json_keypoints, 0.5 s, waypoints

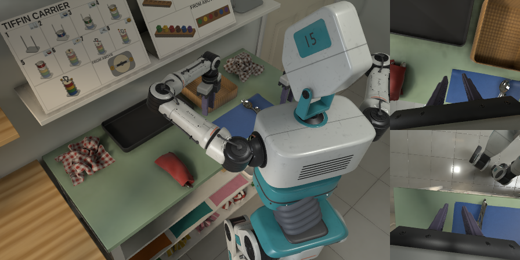R 477 -194 850, 0 0 -100, -38 92 0, 42. L 483 191 893, 0 0 -100, 70 -72 0, 44. Base. Camera -542 540 1942, 65 -18 -74, -27 -96 0
{"right": {"points": [477.9, -193.5, 969.9, 489.2, -222.7, 849.9, 465.4, -165.0, 849.9]}, "left": {"points": [483.5, 190.6, 1013.4, 505.9, 167.8, 893.3, 460.9, 214.0, 893.5]}, "base": [0.0, 0.0, 0.000]}

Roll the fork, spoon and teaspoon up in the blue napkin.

{"right": {"points": [493.4, -146.9, 969.8, 508.1, -174.0, 849.7, 478.5, -119.1, 849.9]}, "left": {"points": [483.7, 191.7, 1013.4, 506.2, 168.9, 893.4, 461.2, 215.0, 893.4]}, "base": [0.0, 0.0, -0.094]}
